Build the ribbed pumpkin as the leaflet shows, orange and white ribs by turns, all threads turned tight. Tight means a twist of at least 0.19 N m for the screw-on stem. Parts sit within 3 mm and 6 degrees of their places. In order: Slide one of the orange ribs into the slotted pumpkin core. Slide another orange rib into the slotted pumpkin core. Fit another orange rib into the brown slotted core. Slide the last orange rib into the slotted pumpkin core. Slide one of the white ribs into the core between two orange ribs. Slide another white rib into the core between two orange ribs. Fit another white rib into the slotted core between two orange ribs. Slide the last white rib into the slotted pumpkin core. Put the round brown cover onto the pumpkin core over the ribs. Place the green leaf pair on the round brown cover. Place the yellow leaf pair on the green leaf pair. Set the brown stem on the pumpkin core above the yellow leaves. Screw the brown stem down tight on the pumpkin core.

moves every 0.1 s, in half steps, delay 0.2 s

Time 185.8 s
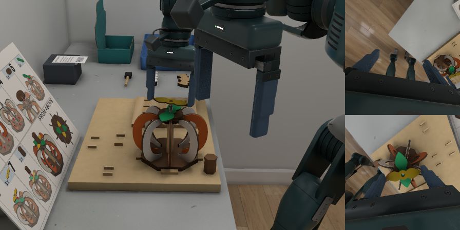C526 R501601466496599486406501534088e519553548 L520561372500600500451500587110e589519345

R500510500
R500512500
R500512500
R500512500
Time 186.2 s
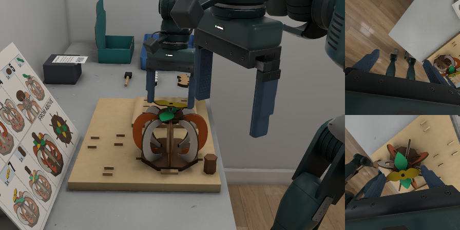C526 R501603466497599484406503535088e520553549 L520561372500600500451500587110e589519345

R500512500
R500510500
R500508500
R500506500
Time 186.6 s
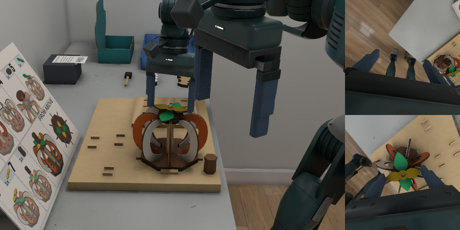C526 R501605466497599484406503535088e520554549 L520561372500600500451500587110e589519345

R500504500
hold
hold
R500502500500500500512
hold
